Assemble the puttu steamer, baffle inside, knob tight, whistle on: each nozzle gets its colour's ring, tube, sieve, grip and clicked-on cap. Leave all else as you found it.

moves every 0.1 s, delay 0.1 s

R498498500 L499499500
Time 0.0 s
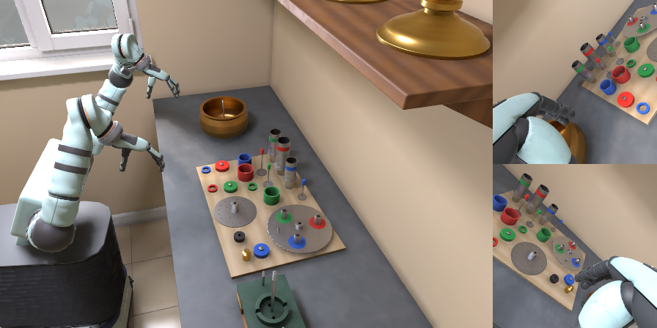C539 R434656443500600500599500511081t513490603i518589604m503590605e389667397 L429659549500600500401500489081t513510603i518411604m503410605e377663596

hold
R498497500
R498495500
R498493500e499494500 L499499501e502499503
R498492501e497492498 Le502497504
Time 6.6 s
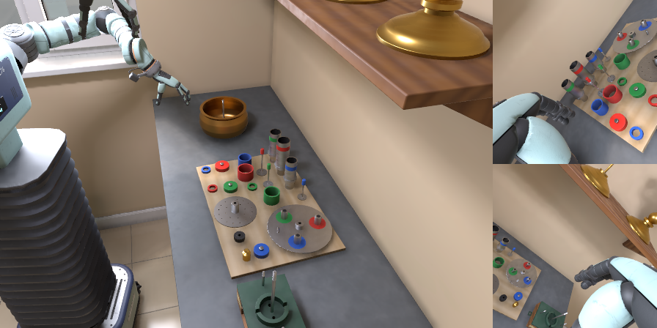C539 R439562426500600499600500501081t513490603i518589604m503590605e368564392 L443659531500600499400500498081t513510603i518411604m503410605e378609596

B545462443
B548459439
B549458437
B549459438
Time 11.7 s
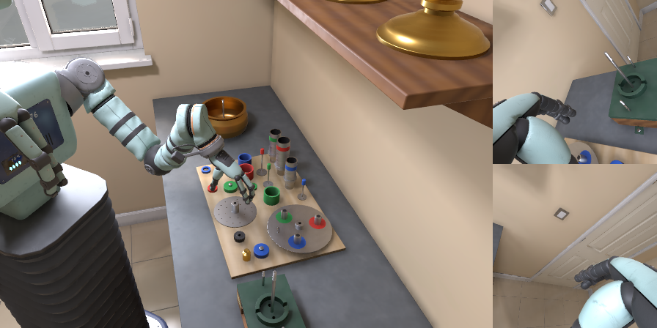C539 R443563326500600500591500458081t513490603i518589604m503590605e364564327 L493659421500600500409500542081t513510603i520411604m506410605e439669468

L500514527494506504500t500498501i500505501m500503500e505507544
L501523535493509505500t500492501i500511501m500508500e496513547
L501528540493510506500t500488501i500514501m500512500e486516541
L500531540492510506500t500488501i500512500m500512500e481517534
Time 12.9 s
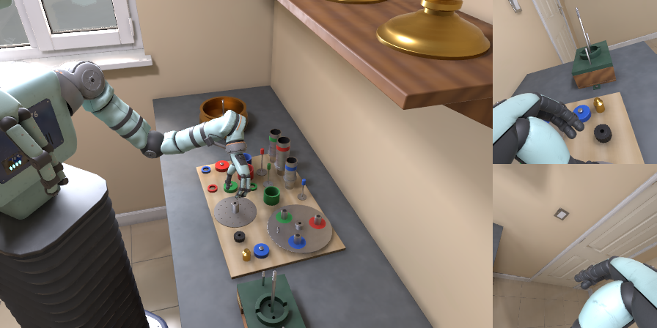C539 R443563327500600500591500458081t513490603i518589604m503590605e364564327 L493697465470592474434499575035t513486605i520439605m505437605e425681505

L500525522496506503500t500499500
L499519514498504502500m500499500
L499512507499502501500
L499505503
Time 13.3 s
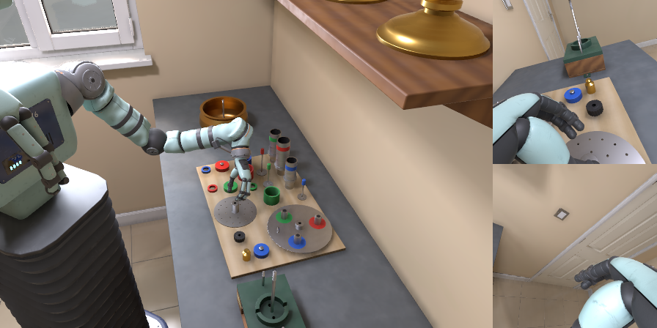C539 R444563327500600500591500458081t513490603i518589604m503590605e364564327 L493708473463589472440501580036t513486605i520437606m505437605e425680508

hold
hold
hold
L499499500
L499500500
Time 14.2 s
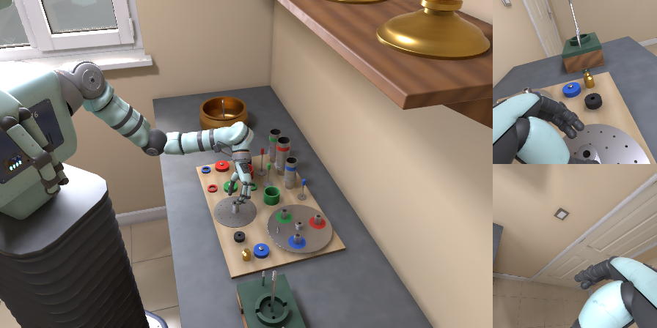C539 R443563327500600500591500458081t513490603i518589604m503590605e364564327 L494713474463589472440500580036t513485605i520437606m506436605e425680507

L499519500t500495500i500506500m500505500
L499512500t500495500m500505500
L499505500t500495500i500506500m500505500
L499500500t500495500i500506500m500505500
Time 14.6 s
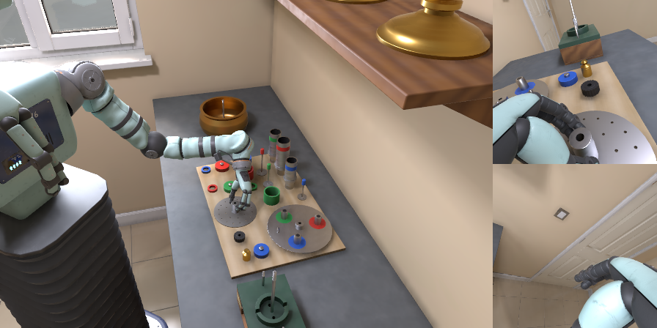C539 R444563327500600500591500458081t513490603i518589604m503590605e364564327 L494720474463589472440501580027t513481605i520442606m505441605e425681504

Lt500495500i500506500m500505500
Lt500495500i500501500m500505500
Lt500499499i500503499m500501499
Lt500492498i499506498m500503498
Lt501486496i499510497m499506497
Lt501484495m499507497
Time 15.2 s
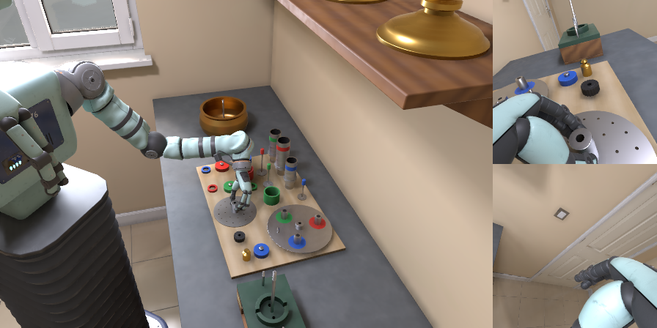C539 R443563327500600500591500458081t513490603i518589604m503590605e364564327 L494720473463589472440500580019t513478605i520446606m506445605e425681504

Li499509497
Lt502484495m500507498
Li498509497
hold
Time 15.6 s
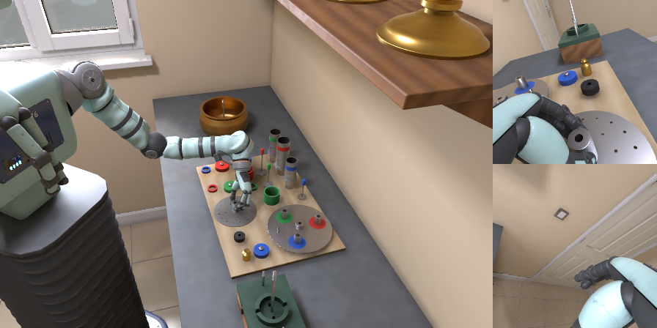C539 R443563327500600500591500458081t513490603i518589604m503590605e364564327 L494720474463589472440500580017t513476604i521448605m505446605e425681504

L499497500
L498496500t502483495m500508497
hold
Li498509497
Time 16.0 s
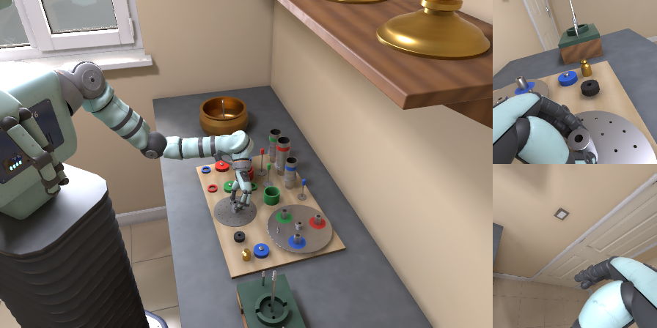C539 R444563327500600500591500458081t513490603i518589604m503590605e364564327 L494720474463589472440500580017t513476604i520448605m505446605e425681504

hold
hold
L500491501
L500483502
L501471505500498500500
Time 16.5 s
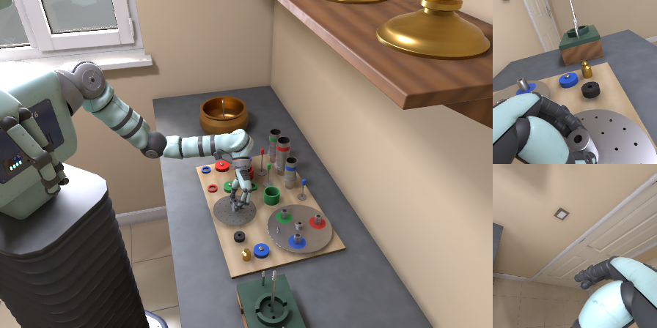C539 R444563327500600500591500458081t513490603i518589604m503590605e364564327 L494718474463589472440500580017t513476604i520447605m505446605e425681505

L503460512500496500500
L506457523500493500500e505492518
L508459532500490500500e505490520
L508464540500488500500e503489524
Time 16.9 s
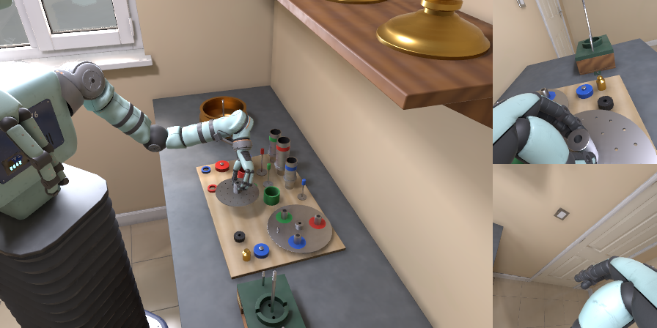C539 R443563327500600500591500458081t513490603i518589604m503590605e364564327 L496702481466589469433500575017t513476604i520447605m505446605e426679511

L508469545499486500500e500488525
L507474547499485500500e498489524
L506477549500484500500e497489523
L504480551501483500500e495490522
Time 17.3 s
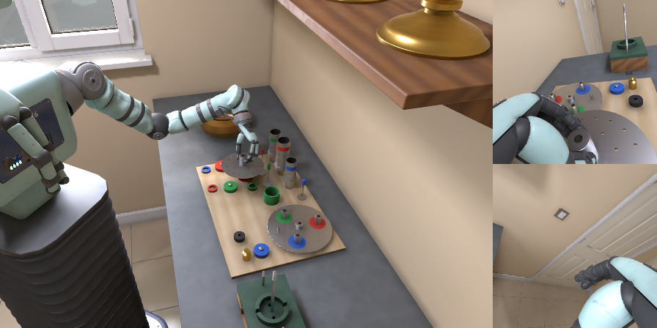C539 R444563327500600500591500458081t513490603i518589604m503590605e364564327 L500689501474589462419501558017t513476604i520447605m505446605e426674522

L501482552501483500500e493491521
L499485551500483500500e492492519
L498487552500482500500e491492518
L496488552500482500500e491492517
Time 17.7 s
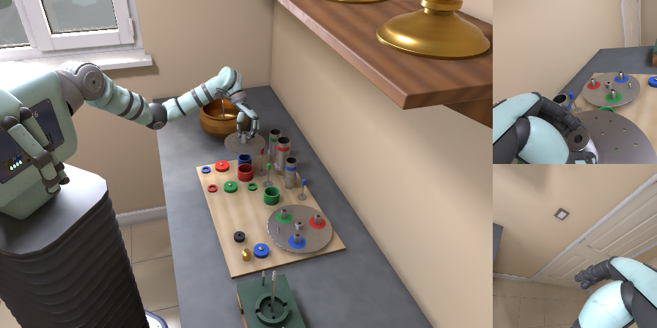C539 R444563327500600500591500458081t513490603i518589604m503590605e364564327 L502683524484589456406500535017t513476604i520447605m505446605e423670531

L494490552501482500500e490493515
L492491553501482500500e490493514
L489492552501482500500e490494513
L487494551501482500500
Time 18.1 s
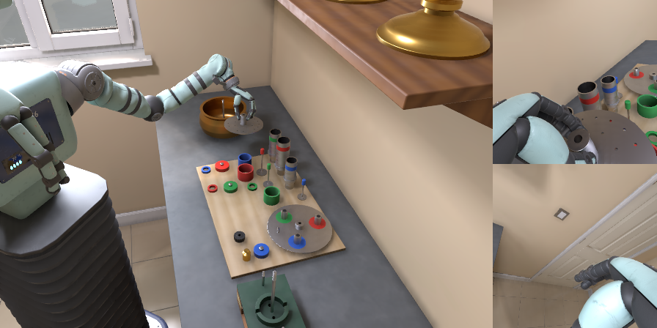C539 R444563327500600500591500458081t513490603i518589604m503590605e364564327 L500679548497588453400500508017t513476604i520447605m505446605e419666539

L486495552501482500500
L484496551501482500500
L482498550501482500500
L480499550501482500500
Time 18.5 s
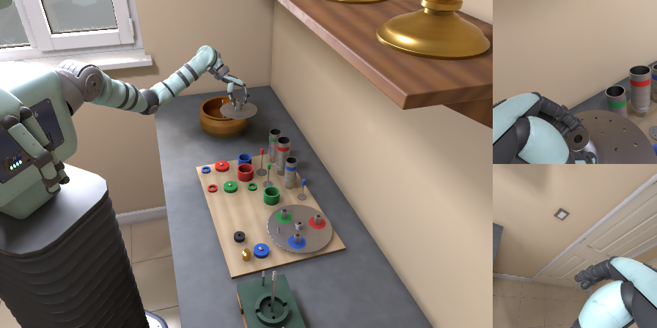C539 R444563327500600500591500458081t513490603i518589604m503590605e364564327 L494678571509588454402500480017t513476604i520447605m505446605e414663545

L478500549501482500500
L476503547501482500500e490496507
L475505545501483500500e491496506
L477506539501486500500e491496506
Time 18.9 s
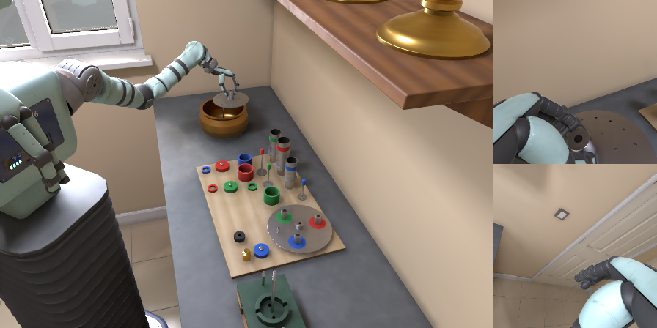C539 R444563327500600500591500458081t513490603i518589604m503590605e364564327 L486679593522588459411500455017t513476604i520447605m505446605e409661549

L479508531501488501500
L484509520501491501500
L490508511501495500500
L495505504
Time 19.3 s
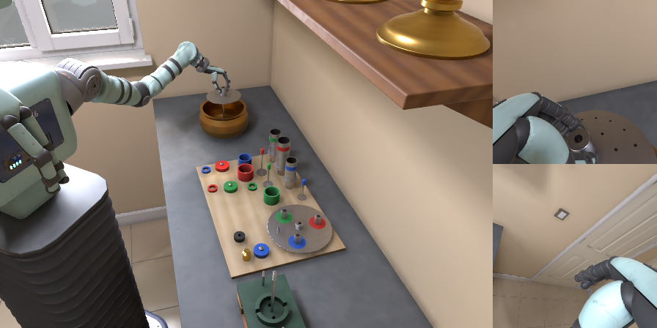C539 R443563327500600500591500458081t513490603i518589604m503590605e364564327 L479683605527589463419500441017t513476604i520447605m505446605e405659551

hold
hold
hold
hold
hold
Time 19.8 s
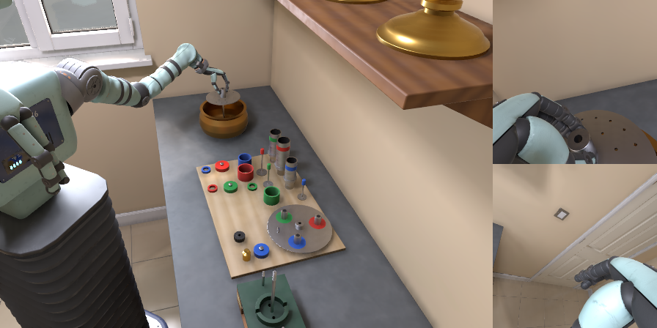C539 R444563327500600500591500458081t513490603i518589604m503590605e364564327 L478684606528589463420501441017t513476604i520447605m505446605e405660551

L498497499
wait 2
L500500498502500501500
L501503497504500502500
L500504498
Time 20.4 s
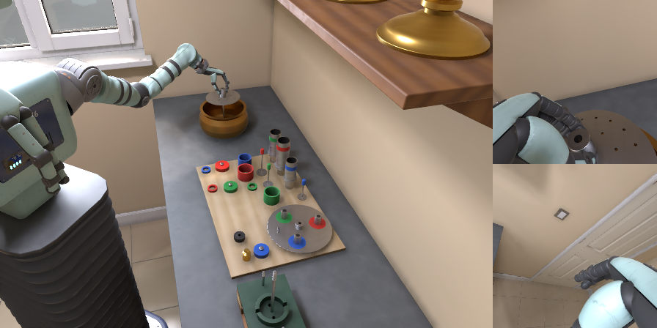C539 R444563327500600500591500458081t513490603i518589604m503590605e364564327 L478685605527590465420501441017t513476604i520447605m505446605e404660551

L499504499
L499504499
L499504499
hold
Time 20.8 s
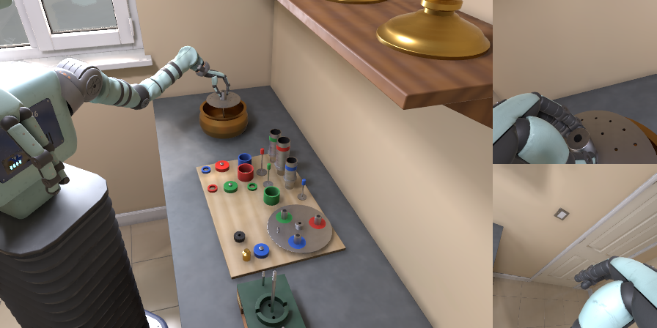C539 R444563327500600500591500458081t513490603i518589604m503590605e364564327 L479687605526591467420501441017t513476604i520447605m505446605e405661550

L498503499500500501500
hold
hold
L498498500499500500500
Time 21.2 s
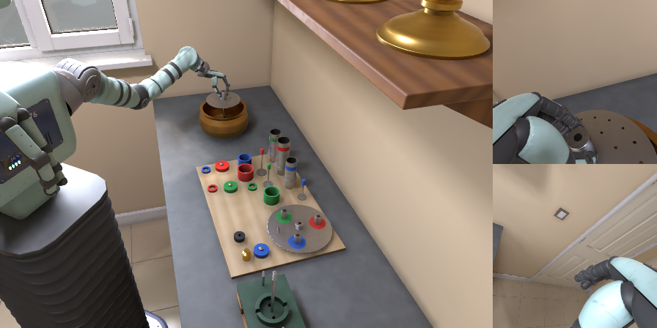C539 R443563327500600500591500458081t513490603i518589604m503590605e364564327 L478687605526591467420501441016t514476604i520447605m505446605e405661550

L497494500498500499500
L497491501497500498500
L497488501497500498500t500483494
hold
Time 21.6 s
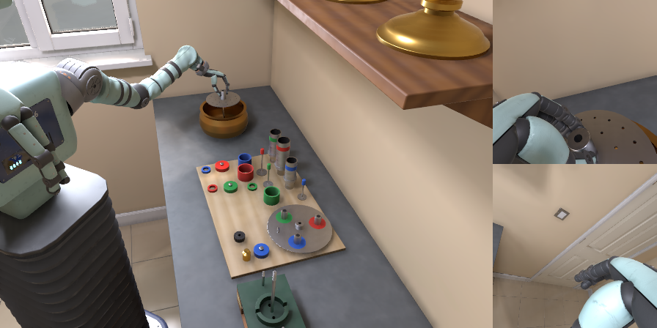C539 R444563327500600500591500458081t513490603i518589604m503590605e364564327 L478686606527589464420501441017t514476604i520447605m505446605e404661551

hold
hold
hold
L500500499503500501500
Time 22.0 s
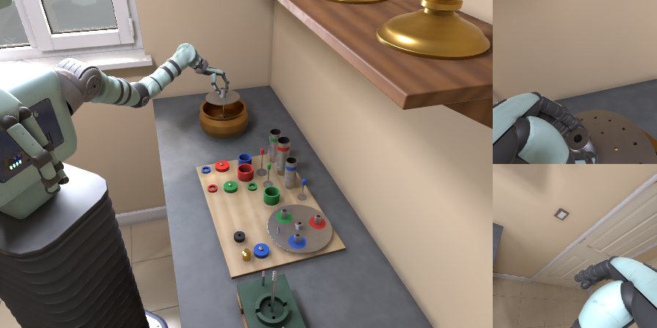C539 R443563327500600500591500458081t513490603i518589604m503590605e364564327 L478684605528589463420501441017t513476604i520447605m505446605e404660551

L502502498506500502500
L501503498505500501500
L499504498
L498504498
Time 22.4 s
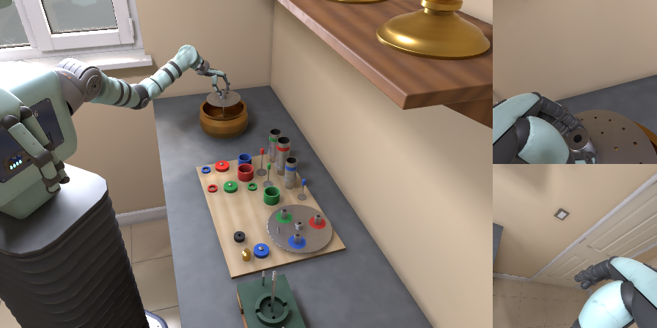C539 R444563327500600500591500458081t513490603i518589604m503590605e364564327 L479686605526591468420503441017t513476604i520447605m505446605e404662550

L498503499
L498503500
L499503500
hold
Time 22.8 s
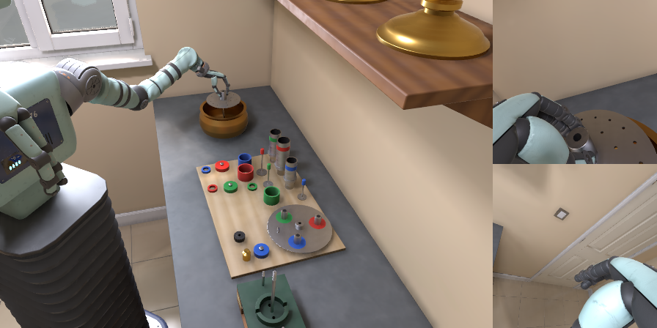C539 R443563327500600500591500458081t513490603i518589604m503590605e364564327 L478687605527591469420503441016t513475604i520447605m505446605e404662550

hold
L498498500498500500500
L497494501496500500500
L497491501496500499500
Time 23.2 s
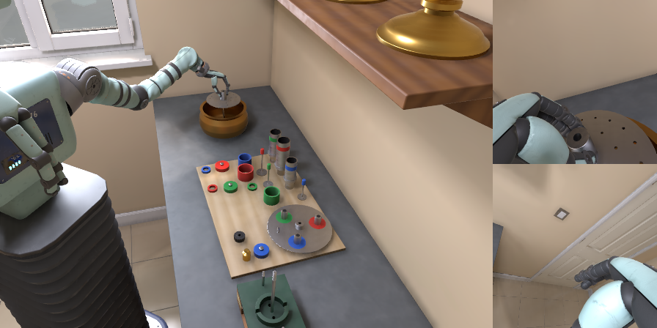C539 R443563327500600500591500458081t513490603i518589604m503590605e364564327 L478687605527591468420503441016t513475604i520447605m505446605e404662550

L497489501497500499500
L497490500498500499500
L498494499
hold
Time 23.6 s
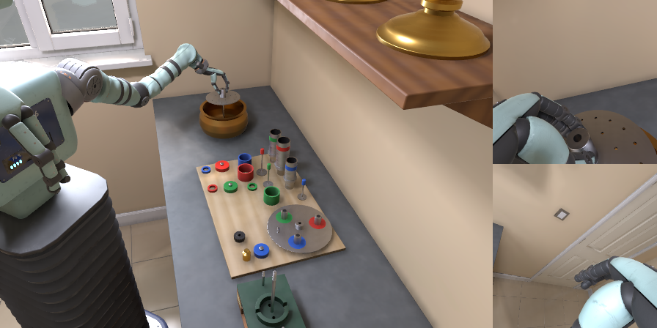C539 R444563327500600500591500458081t513490603i518589604m503590605e364564327 L478684606527589463420500441016t513476604i520447605m505446605e404660551

hold
L500501497504500500500
L500504495507500500500
L499504497505500500500
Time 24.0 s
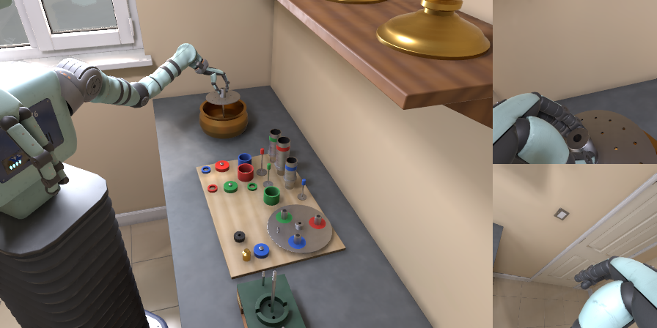C539 R444563327500600500591500458081t513490603i518589604m503590605e364564327 L478685605528590465420502441016t513476604i520447605m505446605e404661551

L499503499502500500500
L499504499
L498504499
L498504499
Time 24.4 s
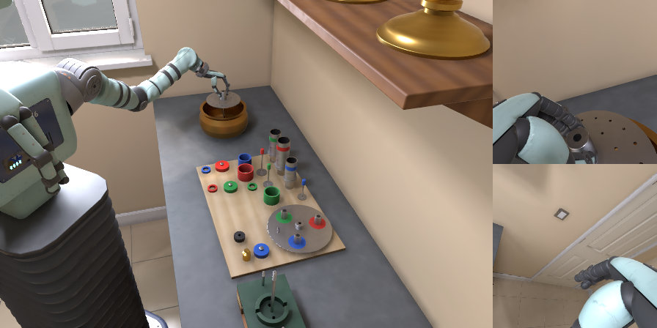C539 R443563327500600500591500458081t513490603i518589604m503590605e364564327 L478687605528591470420505441016t513475604i520447605m505446605e403663549

hold
Lt499484495m500509496
hold
L498502500
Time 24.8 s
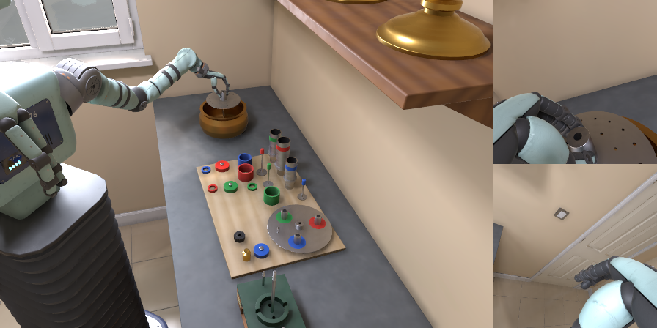C539 R443563327500600500591500458081t513490603i518589604m503590605e364564327 L478687604528591470420505441016t514475604i520447605m505446605e403663549

L498499501498500501500
L497494502496500500500
L497491502495500500500
L498488502496500500500
